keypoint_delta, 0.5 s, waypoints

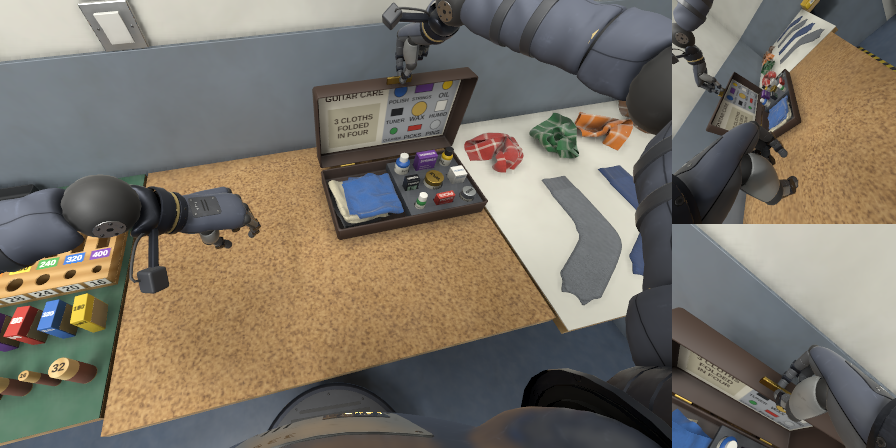R 150 354 659, -2 100 9, -22 -10 97, 0, tips 16 39 122, 16 55 124, 7 45 62, -10 42 56, -22 42 51. L -177 456 289, -2 98 20, -89 7 -45, 18, tips 15 -24 124, 15 -70 125, 6 -44 74, -10 -40 66, -22 -39 59. Base. Head -8 55. Camera 628, 0 82 57, 100 0 0

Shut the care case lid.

R510500458495500516495497516t502513496i502486495m500500501r500500500l500500500 L500500500496499498504499502t500500500i500501500m500500500r500500500l500500499 B500500500 E499500
